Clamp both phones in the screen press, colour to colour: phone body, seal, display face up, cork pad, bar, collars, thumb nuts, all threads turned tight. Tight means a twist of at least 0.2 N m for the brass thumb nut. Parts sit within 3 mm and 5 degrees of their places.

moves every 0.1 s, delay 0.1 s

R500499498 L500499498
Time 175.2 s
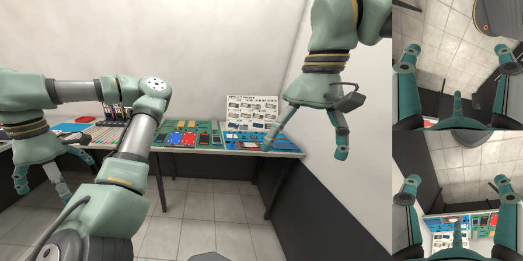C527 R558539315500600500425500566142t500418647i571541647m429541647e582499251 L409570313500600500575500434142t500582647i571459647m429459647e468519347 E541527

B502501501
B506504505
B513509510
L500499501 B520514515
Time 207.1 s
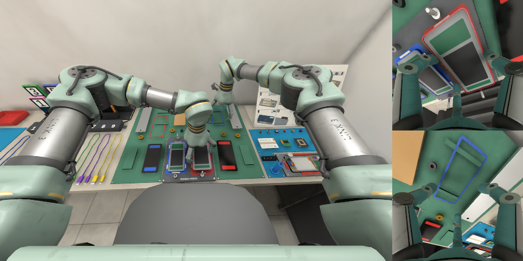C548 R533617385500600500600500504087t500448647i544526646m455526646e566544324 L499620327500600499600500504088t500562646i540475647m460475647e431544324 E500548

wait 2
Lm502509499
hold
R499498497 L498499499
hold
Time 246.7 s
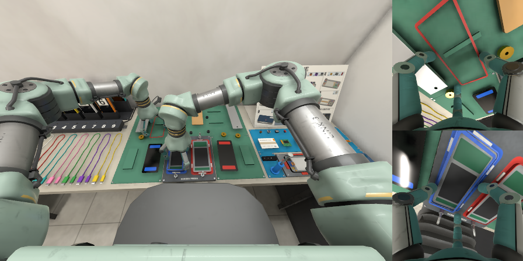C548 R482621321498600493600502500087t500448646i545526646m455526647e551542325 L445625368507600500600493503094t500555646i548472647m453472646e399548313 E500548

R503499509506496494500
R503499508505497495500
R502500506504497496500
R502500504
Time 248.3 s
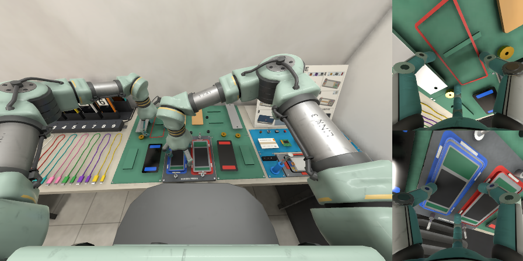C548 R485621325506600500600494504087t500448646i545526646m455526647e548539325 L445625368507600500600493503094t500555646i547472646m453472646e399548313 E500548

R501502498
R501502497
R501502495
R501502494
R500500495
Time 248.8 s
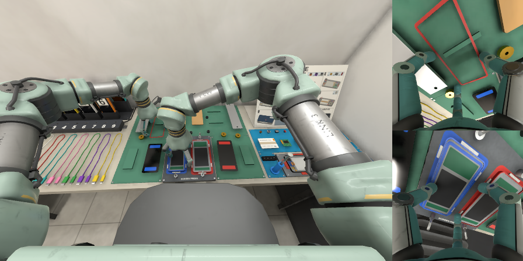C548 R485622324505600500600495504087t500448646i545526646m455526647e548539325 L444625368507600500600493503094t500555646i548472646m453472646e399548313 E500548

R499498495t500500501 Li501501500
R499492496500500501500
R500485496500500503500
R501482497500500504500
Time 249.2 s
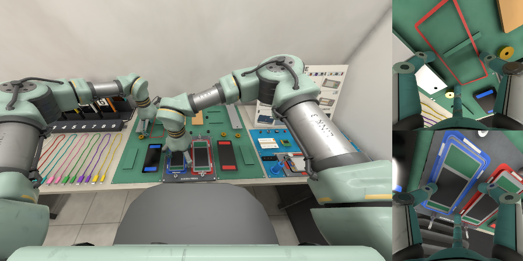C548 R484621323504600500600496504087t500448647i545526646m455526647e548538325 L444625368507600500600493503094t500555646i548473646m453472646e399548313 E500548

R501483496
R501488496500500502500
R501492497t500500499
R501495498500500501500
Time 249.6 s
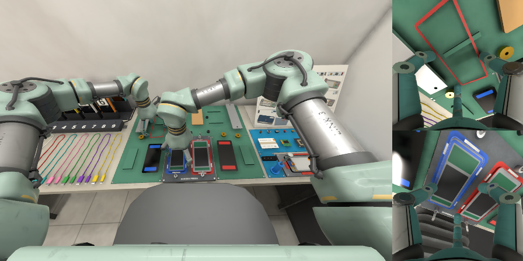C548 R484616322501600500600499504087t500448647i545526646m455526647e550536324 L444625368507600500600493503094t500555646i548473646m453472646e399548313 E500548

Li500499501
hold
hold
Li499499500
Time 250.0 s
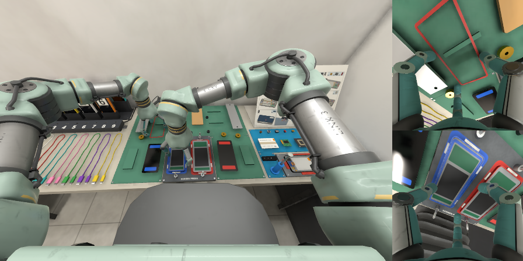C548 R484615322500600500600500504087t500448646i545526646m455526647e551536324 L445625368507600500600493503093t500555646i548473647m453472646e399548313 E500548

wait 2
R500502505500500499500
R500505511500500497500
R500511511500500496500 Li500499500
R501514508500499496500
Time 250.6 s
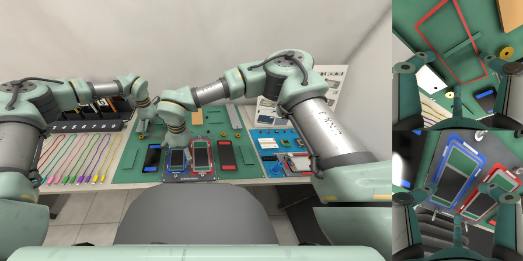C548 R484617325503600500600497504087t500448646i545526646m455526647e549536324 L444625368507600500600493503093t500555646i548473647m453472646e399548313 E500548

R501513503
R501510501
hold
R501502499
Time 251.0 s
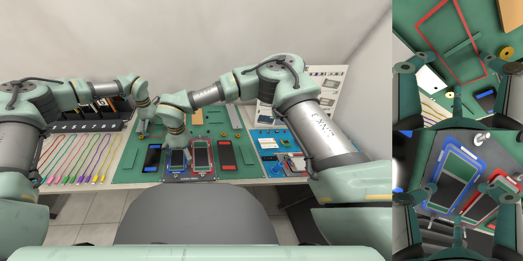C548 R484621326505600500600495505087t500448646i545526646m455526647e547539325 L445625368507600500600493503093t500555646i548473647m453472646e399548313 E500548

R501500499
Li500499500
hold
R501500499
R501501499
R501502499
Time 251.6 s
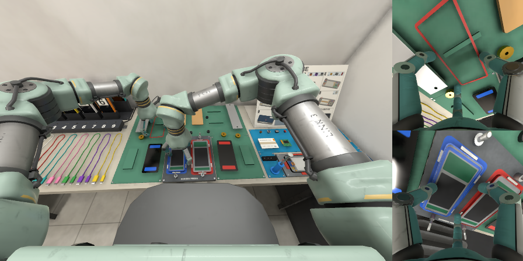C548 R484621326505600500600495505087t500448646i545526646m455526647e547539325 L445625368507600500600493503093t500555646i548473647m453472646e399548313 E500548

R501502500 Li500498500
R501502501
R501501502
R501501503t500499501
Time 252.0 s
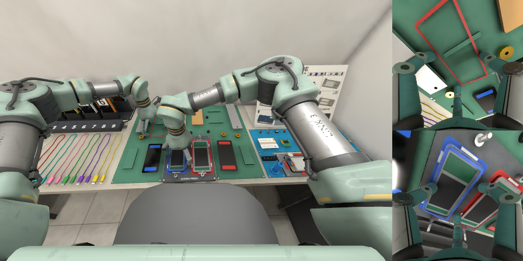C548 R484622326504600500600496505087t500448646i545526646m455526647e548539325 L444625368507600500600493503094t500555646i547472647m453472646e399548313 E500548

R501499502
R501496501 Li501500500
R501491499500501501500
R501485496500501502500
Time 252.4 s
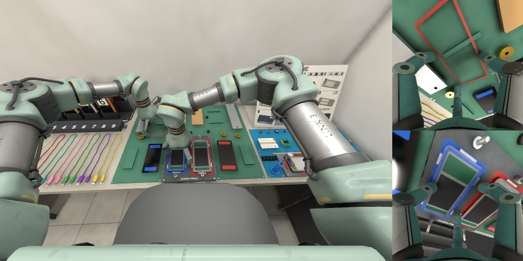C548 R484621327505600500600495505088t500447647i545526646m455526647e547539325 L444625368507600500600493503094t500555646i547472647m453472646e399548313 E500548

R501482491500500503500
R501483486500500503500 Li501500500
R501488486500500503500t500501500
R500492488 Li501501500
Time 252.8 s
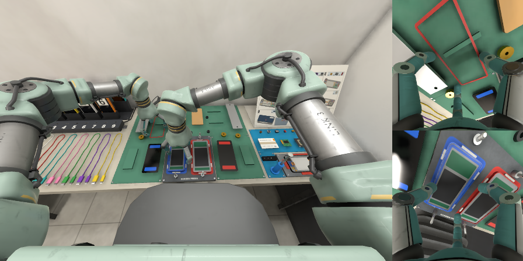C548 R484616324501600500600499505088t500447647i545526646m455526647e550536324 L445625368507600500600493503094t500555646i547472646m453472646e399548313 E500548

R501495493
R501496495500500501500
hold
R501498498
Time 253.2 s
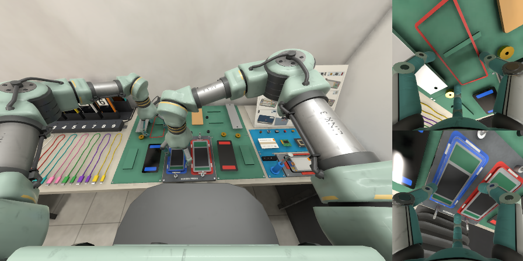C548 R484615322500600500600500505087t500448647i545526646m455526647e551536324 L444625368507600500600493503094t500555646i548472646m453472646e399548313 E500548

hold
Li500501500
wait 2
R496499495501494501500
R491498491502486502500
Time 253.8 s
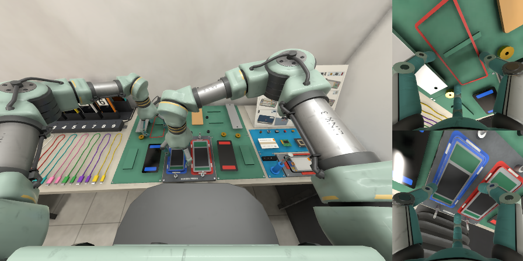C548 R484615322500600500600500505087t500448647i545526646m455526647e551536324 L445625368507600500600493503094t500555646i548473646m453472646e399548313 E500548

R484498484503476504500
R480499481505470505500
R482504482505471505500
R488509487504476504500
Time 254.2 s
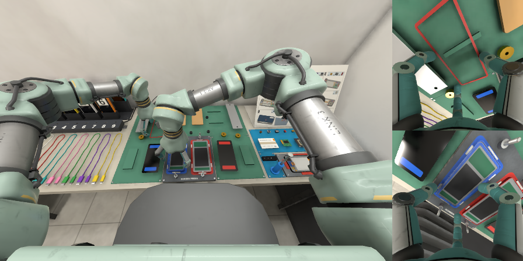C548 R478615317495600503594504533087t500448647i545526646m455526647e547535324 L444625368507600500600493503094t500555646i548473646m453472646e399548313 E500548

R495511493502485502500
R499510497501492501500
R500507499
R501506499
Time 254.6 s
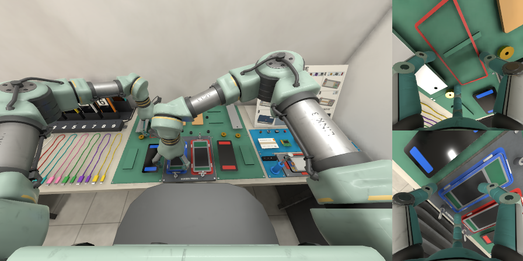C548 R476619316493600504589504546087t500448647i545526646m455526647e546537324 L445625368507600500600493503094t500555646i548473646m453472646e399548313 E500548

hold
R501503499
R500501499 Li500500501
hold
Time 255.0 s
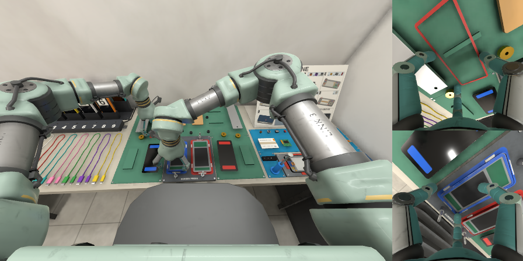C548 R476620316493600504589505546087t500448647i545526646m455526647e545538324 L445625368507600500600493503094t500555646i548473647m453472646e399548313 E500548

R499499500
hold
R499499501 Li499500500
hold
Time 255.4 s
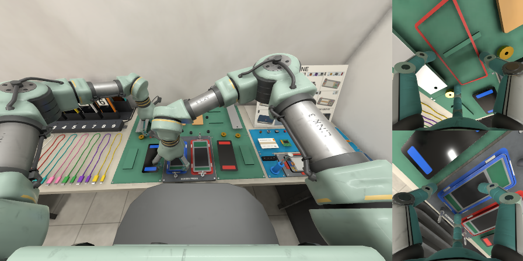C548 R476620316493600504589504546088t500448647i545526646m455526647e545538325 L445625368507600500600493503094t500555646i548473647m453472646e399548313 E500548

R499499500
R499499500
hold
hold
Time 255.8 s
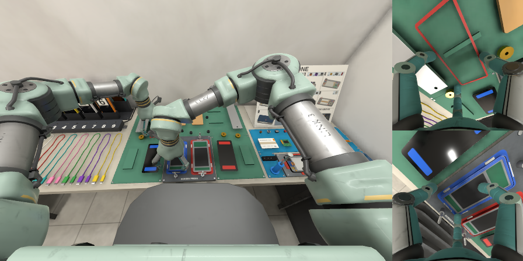C548 R475620316493600504589504546088t500448647i545526646m455526647e544538324 L445625368507600500600493503093t500555646i547473647m453472646e399548313 E500548

R502498498 Li500499499
R503496498
R503491498500502500500
R504487500499506500500
R510486506498516498500
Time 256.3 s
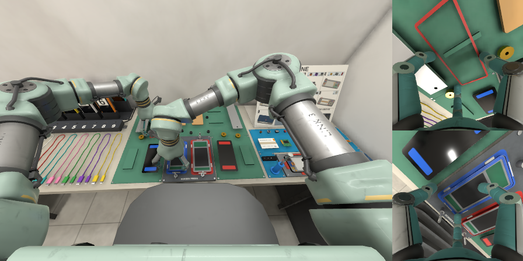C548 R476619316493600504589504545088t500448647i545526646m455526647e545537324 L445626368507600500600493503094t500555646i548472646m453472646e399548313 E500548

R516488511496525497500
R520491515496529496500
R520494514496527496500
R516496511497521497500
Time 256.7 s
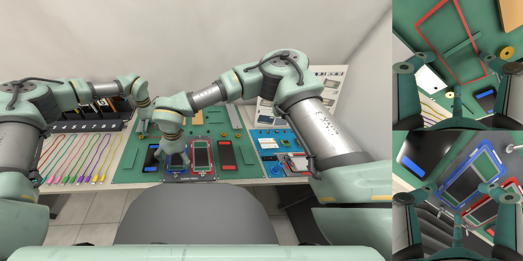C548 R480616320497600502598503521088t500448647i545526646m455526647e549536324 L445626368507600500600493503094t500555646i547472646m453472646e399548313 E500548

R511497506498514497500 Li500501501
R506498503499509498500 Lm499500500
hold
R502499500
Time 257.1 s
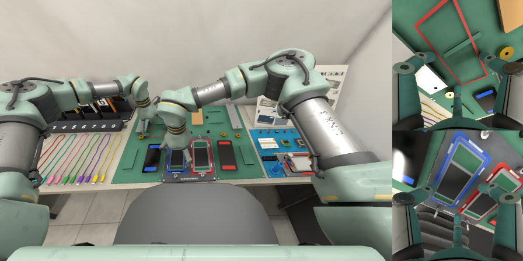C548 R483615322500600500600500505088t500448647i545526646m455526647e550536324 L444625368507600500600493503094t500555646i547472647m453473646e399548313 E500548

hold
hold
Li501501500
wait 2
R503502493500500499500
R504505488500500497500
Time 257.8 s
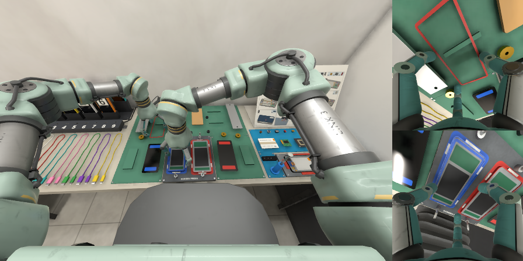C548 R484615322500600500600500504088t500448647i545526646m455526647e551536324 L444625368507600500600493503094t500555646i548473647m452473646e399548313 E500548

R504510486501500496500
R503513490501501496500
R502513494
R501510497
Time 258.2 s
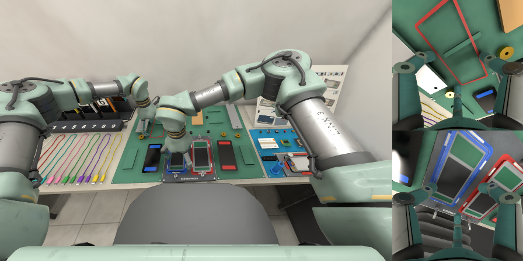C548 R485619319504600500600496503088t500448647i545526646m455526647e548537324 L444625368507600500600493503094t500555646i548473647m452473646e399548313 E500548

R501507499
R501505499
R501504499
hold
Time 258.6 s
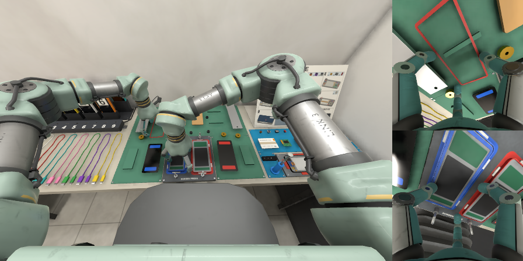C548 R485621319505600500600495503088t500448647i545526646m455526647e548539325 L445625368507600500600493503094t500555646i548473647m452473646e399548313 E500548

R501502500
R501502501t500499500
R501502502
R500501503
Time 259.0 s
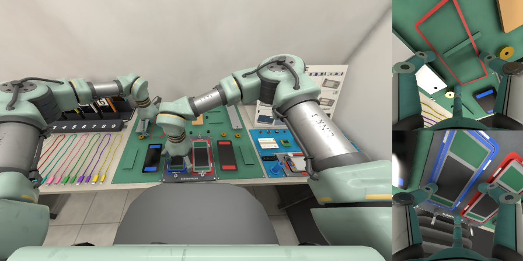C548 R484622319504600500600496503087t500449647i545526646m455526647e548539325 L444625368507600500600493503094t500555646i548473647m452473646e399548313 E500548

R500501503
R500501503 Li500499500
Rt500498500
hold
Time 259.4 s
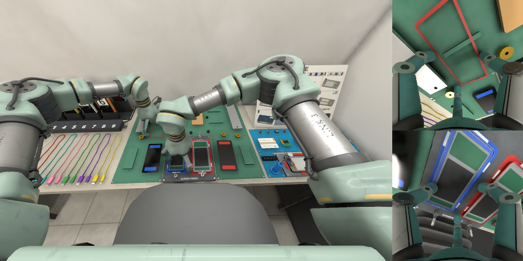C548 R484622320504600500600496503087t500449646i545526646m455526647e548539325 L444625368507600500600493503094t500555646i548473647m452473646e399548313 E500548

R501498499500500499500t500499500
R502494499
R501488500500500501500
R501482501500500503500
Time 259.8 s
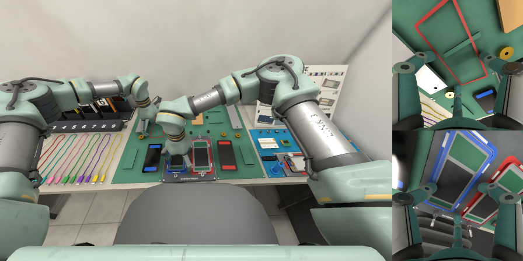C548 R484621320504600500600496503088t500447646i545526646m455526647e548538325 L445625368507600500600493503094t500555646i548472647m452473646e399548313 E500548

R501482504500500504500t500501500
R500485505
R500490505500500502500
R500493504500500502500
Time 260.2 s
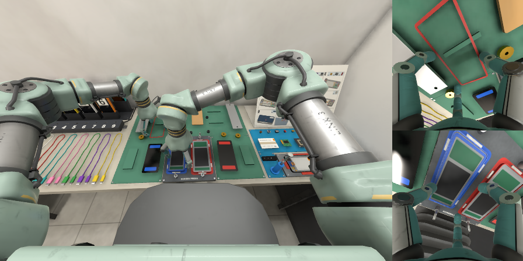C548 R484616321501600500600499504088t500448646i545526646m455526647e550536324 L445625368507600500600493503094t500555646i548472647m452473646e399548313 E500548

hold
hold
hold
hold
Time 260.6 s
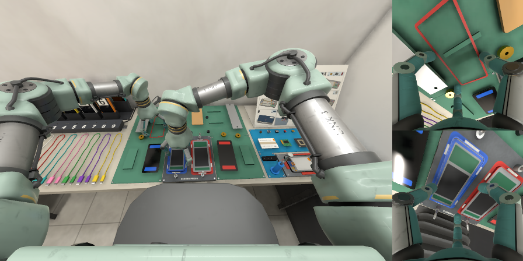C548 R484615322500600500600500504088t500448646i545526646m455526647e551536324 L445625368507600500600493503094t500555646i548472647m452473646e399548313 E500548

hold
R497500495502500501500
R492502492504500502500
R488506489506500503500
R488508488506500504500 Li499500500
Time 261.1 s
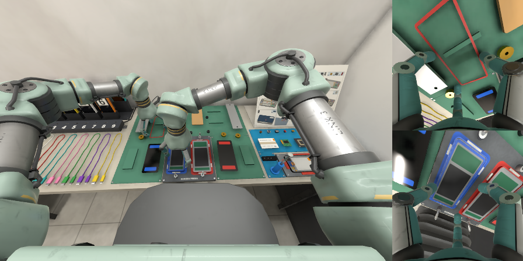C548 R482616321498600503600502504088t500448646i545526646m455526647e549536324 L444625368507600500600493503094t500555646i548472647m452473646e399548313 E500548

R492510491
R496509494
R499507497
R500504499501500500500
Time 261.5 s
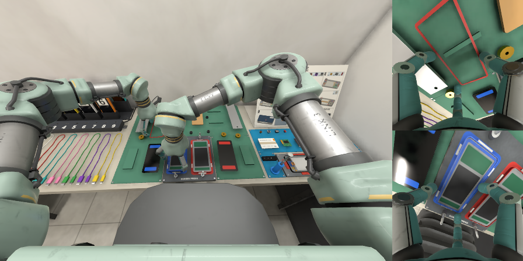C548 R479619319496600507600504504088t500448646i545526646m455526647e548538325 L445625368507600500600493503094t500555646i547472647m452473646e399548313 E500548

R501502499
R501501500
hold
R501500499
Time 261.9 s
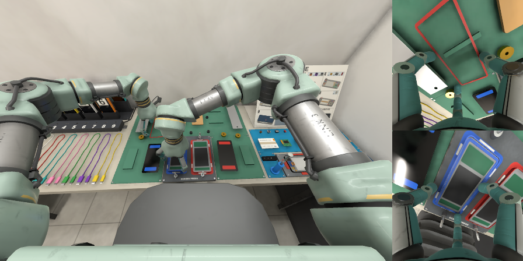C548 R479620319496600507600504504088t500448646i545526646m455526647e547539325 L445625368507600500600493503094t500555646i547472647m452473646e399548313 E500548

hold
Li500501500
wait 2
R500499500
hold
R500499501
R500499501
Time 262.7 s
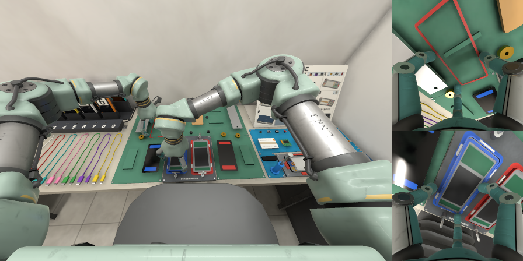C548 R479620319496600507600504504088t500448646i545526646m455526647e547539325 L445625368507600500600493503094t500555646i548473646m452473646e399548313 E500548

R500499501
R500499501
R500499501
hold
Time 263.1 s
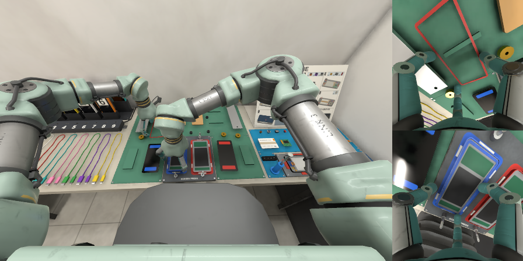C548 R479620320496600507600504504089t500448646i545526646m453527647e547539325 L444625368507600500600493503094t500555646i548473646m452473646e399548313 E500548

R500499500m503498500
Rm504498500
Rm505498500
hold
Rm506497499
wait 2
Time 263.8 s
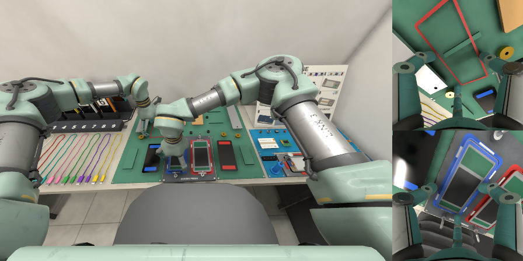C548 R479621320496600507600504504089t500448646i545526646m453527646e547539325 L444625368507600500600493503094t500555646i548473646m452473646e399548313 E500548

R501498498m506497500 Li500500501
R502498497
hold
Rm506497500
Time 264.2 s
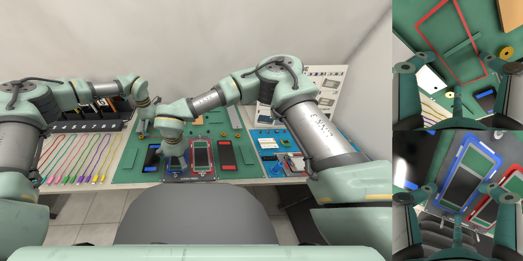C548 R479620320496600507600504504088t500448646i545526646m455526646e547539325 L445625368507600500600493503094t500555646i547472647m452473646e399548313 E500548

Rm505497500
R501499500
R500499501m504497500
Li501500499
R500499501
R500499501
